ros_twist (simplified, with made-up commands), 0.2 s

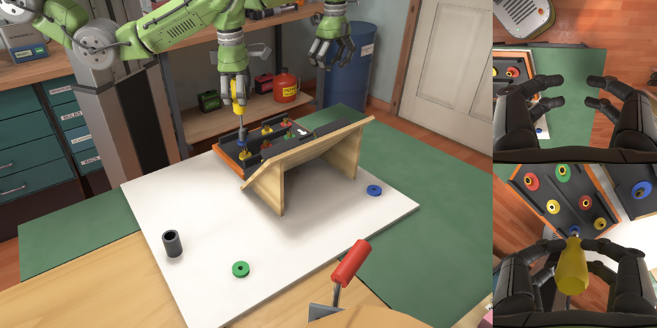R 361 -49 156, 2 1 -100, 34 -94 -1, 18, tips 19 -18 130, 18 15 130, -18 12 130, -18 -16 130. L 507 242 156, 0 0 -100, 51 86 0, 30, tips 18 23 131, 18 -23 131, -18 -22 130, -18 23 131. Base. Camera 778 -715 529, -43 69 -59, 88 48 -7

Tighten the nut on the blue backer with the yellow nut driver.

right_twist: {linear: {x: -0.004, y: 0.002, z: -0.013}, angular: {x: 0.00, y: 0.01, z: -1.95}}
right_gripper: {position: 0.003}
right_thumb: {thumb_x: 0.000, thumb_y: 0.000, thumb_z: 0.000}
right_index: {index_x: 0.000, index_y: 0.000, index_z: 0.000}
right_middle: {middle_x: 0.003, middle_y: 0.006, middle_z: 0.007}
right_ring: {ring_x: 0.000, ring_y: 0.000, ring_z: 0.000}
left_twist: {linear: {x: 0.000, y: 0.000, z: 0.000}, angular: {x: 0.00, y: 0.00, z: 0.00}}
left_gripper: {position: 0.030}
left_thumb: {thumb_x: 0.000, thumb_y: 0.000, thumb_z: 0.000}
left_index: {index_x: 0.000, index_y: 0.000, index_z: 0.000}
left_middle: {middle_x: 0.000, middle_y: 0.000, middle_z: 0.000}
left_ring: {ring_x: 0.000, ring_y: 0.000, ring_z: 0.000}
cmd_vel: {linear: {x: 0.000, y: 0.000}, angular: {z: 0.00}}
